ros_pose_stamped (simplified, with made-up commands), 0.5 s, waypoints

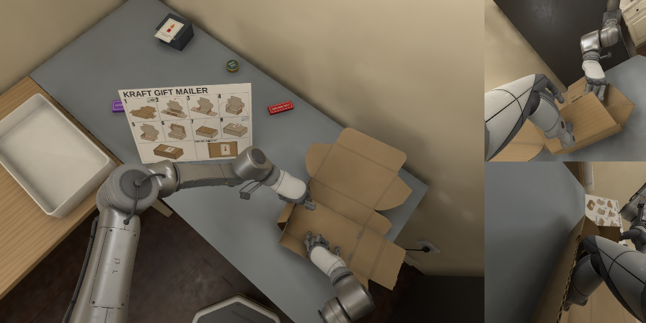R 581 -78 12, 65 -6 -76, 10 100 1, 57, tips 10 1 134, 12 101 135, 7 47 79, -11 44 71. L 640 50 122, 0 -37 -93, 0 93 -37, 28, tips 15 -20 122, 17 -82 124, 7 -47 80, -11 -43 72. Base. Camera 394 119 1026, 32 16 -93, 42 -91 -2
right_pose: {position: {x: 0.5814, y: -0.0783, z: 0.0124}, orientation: {x: 0.048, y: 0.936, z: -0.014, w: 0.350}}
right_gripper: {position: 0.0572}
right_thumb: {thumb_x: 0.0105, thumb_y: 0.0008, thumb_z: 0.1337}
right_index: {index_x: 0.0123, index_y: 0.1012, index_z: 0.1349}
right_middle: {middle_x: 0.0070, middle_y: 0.0473, middle_z: 0.0788}
right_ring: {ring_x: -0.0107, ring_y: 0.0439, ring_z: 0.0705}
left_pose: {position: {x: 0.6403, y: 0.0500, z: 0.1223}, orientation: {x: -0.003, y: 0.982, z: -0.187, w: 0.000}}
left_gripper: {position: 0.0283}
left_thumb: {thumb_x: 0.0147, thumb_y: -0.0201, thumb_z: 0.1224}
left_index: {index_x: 0.0165, index_y: -0.0821, index_z: 0.1237}
left_middle: {middle_x: 0.0066, middle_y: -0.0471, middle_z: 0.0803}
left_ring: {ring_x: -0.0109, ring_y: -0.0435, ring_z: 0.0719}
base: {forward: 0.0000, left: 0.0000, turn_left: 0.000}

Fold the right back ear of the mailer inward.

right_pose: {position: {x: 0.5814, y: -0.0783, z: 0.0044}, orientation: {x: 0.046, y: 0.939, z: -0.017, w: 0.340}}
right_gripper: {position: 0.0576}
right_thumb: {thumb_x: 0.0104, thumb_y: 0.0005, thumb_z: 0.1339}
right_index: {index_x: 0.0158, index_y: 0.1022, index_z: 0.1355}
right_middle: {middle_x: 0.0070, middle_y: 0.0473, middle_z: 0.0789}
right_ring: {ring_x: -0.0107, ring_y: 0.0439, ring_z: 0.0697}
left_pose: {position: {x: 0.6485, y: 0.1420, z: 0.1143}, orientation: {x: -0.003, y: 0.985, z: -0.175, w: 0.000}}
left_gripper: {position: 0.0277}
left_thumb: {thumb_x: 0.0148, thumb_y: -0.0196, thumb_z: 0.1222}
left_index: {index_x: 0.0165, index_y: -0.0825, index_z: 0.1243}
left_middle: {middle_x: 0.0059, middle_y: -0.0470, middle_z: 0.0802}
left_ring: {ring_x: -0.0109, ring_y: -0.0435, ring_z: 0.0714}
base: {forward: -0.0001, left: -0.0002, turn_left: -0.001}
